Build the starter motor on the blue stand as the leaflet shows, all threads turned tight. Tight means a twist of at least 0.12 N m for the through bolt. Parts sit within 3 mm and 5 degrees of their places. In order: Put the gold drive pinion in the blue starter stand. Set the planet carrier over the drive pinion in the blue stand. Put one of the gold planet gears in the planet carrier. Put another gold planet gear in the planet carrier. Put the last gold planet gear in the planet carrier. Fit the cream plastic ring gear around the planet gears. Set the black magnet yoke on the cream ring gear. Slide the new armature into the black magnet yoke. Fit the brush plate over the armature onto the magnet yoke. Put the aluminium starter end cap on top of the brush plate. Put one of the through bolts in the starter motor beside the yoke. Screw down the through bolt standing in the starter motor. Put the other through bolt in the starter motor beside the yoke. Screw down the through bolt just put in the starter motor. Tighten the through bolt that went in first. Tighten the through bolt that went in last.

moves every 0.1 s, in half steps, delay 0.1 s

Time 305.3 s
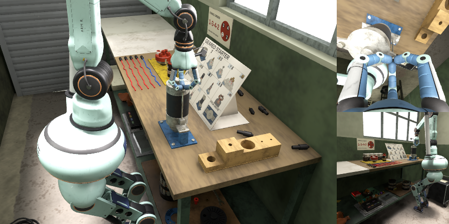C533 R514623474500600500512500401005t500490634i509506633m490504634e437520478

R500502500502508499500
R500502500502510499500
R500502500500510500500
R500502500500508500500t501518485i474490473m521483476
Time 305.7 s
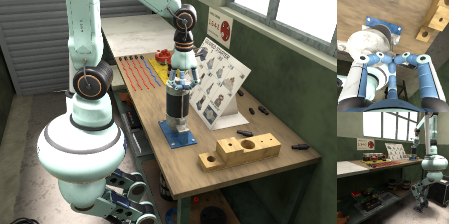C533 R514623474500600500505500400005t500490634i509507633m490504634e437520478

R500502500500508500500
R500502500500510500500
R500502500500508500500
hold
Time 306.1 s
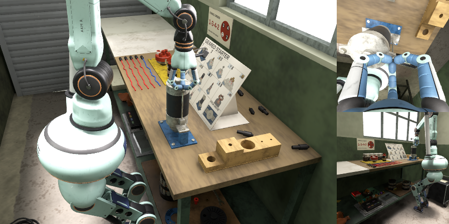C533 R514623474500600500499500400005t500490634i509506633m490504634e437520479

R500502500500502500500
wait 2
Rt501510493i485494488m512490489
Rt500499500i499500500m501500500
Rt500498500i502501500m498501500
Rt500495500i504502500m496502500
